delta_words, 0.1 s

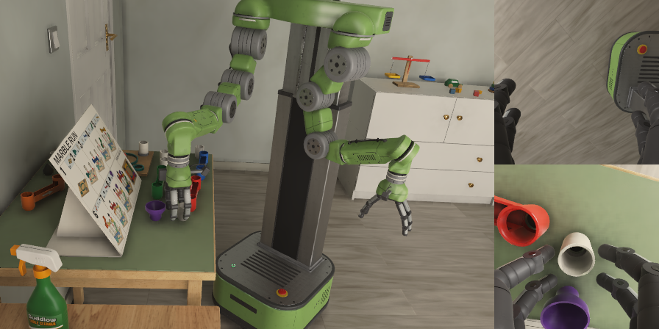R -145 657 1095, 0 100 0, 33 0 -94, 46, tips 19 -31 146, 18 31 146, -18 31 147, -18 -31 147. L 518 709 1219, 0 100 0, -80 0 61, 126, tips 18 74 147, 18 -74 147, -18 -74 147, -18 74 147. Base. Camera 688, 4 41 91, 100 -9 0

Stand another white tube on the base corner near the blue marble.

R right 0 tipaway 0 close 2t500503500i500498500m500497500r500503500 L right 0 tipaway 0 B500500500
